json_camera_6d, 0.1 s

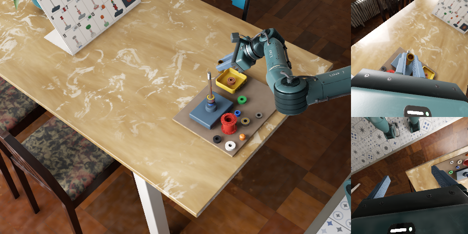R 617 -301 1723, 9 62 78, -79 52 -32, 110. L 152 -173 1799, -68 28 67, 26 -77 59, 17. Camera 1573, -9 -62 -78
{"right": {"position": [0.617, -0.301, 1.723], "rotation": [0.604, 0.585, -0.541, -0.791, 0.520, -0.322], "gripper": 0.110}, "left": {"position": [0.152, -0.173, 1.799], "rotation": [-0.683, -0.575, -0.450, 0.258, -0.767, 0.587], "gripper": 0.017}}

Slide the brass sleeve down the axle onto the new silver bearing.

{"right": {"position": [0.617, -0.301, 1.723], "rotation": [0.604, 0.585, -0.541, -0.791, 0.520, -0.322], "gripper": 0.110}, "left": {"position": [0.140, -0.175, 1.801], "rotation": [-0.683, -0.575, -0.451, 0.258, -0.767, 0.587], "gripper": 0.000}}
